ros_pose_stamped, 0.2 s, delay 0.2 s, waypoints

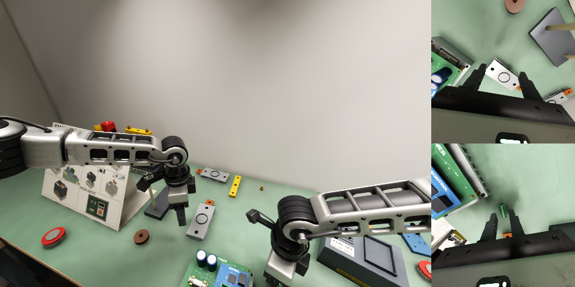R 345 -87 53, 0 0 -100, 93 -38 0, 26. L 440 180 101, 0 -1 -100, 94 35 0, 71. Base. Camera 129 17 524, 85 17 -50, 19 -98 0
right_pose: {position: {x: 0.3448, y: -0.0872, z: 0.0534}, orientation: {x: -0.831, y: -0.557, z: 0.000, w: 0.001}}
right_gripper: {position: 0.0257}
left_pose: {position: {x: 0.4399, y: 0.1802, z: 0.1006}, orientation: {x: 0.568, y: 0.823, z: -0.002, w: 0.001}}
left_gripper: {position: 0.0706}
base: {forward: 0.0000, left: 0.0000, turn_left: 0.000}

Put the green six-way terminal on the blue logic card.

right_pose: {position: {x: 0.3441, y: -0.0865, z: 0.0295}, orientation: {x: -0.831, y: -0.557, z: 0.000, w: 0.001}}
left_pose: {position: {x: 0.4397, y: 0.1797, z: 0.1007}, orientation: {x: 0.573, y: 0.820, z: -0.001, w: 0.002}}
base: {forward: 0.0001, left: 0.0000, turn_left: 0.001}
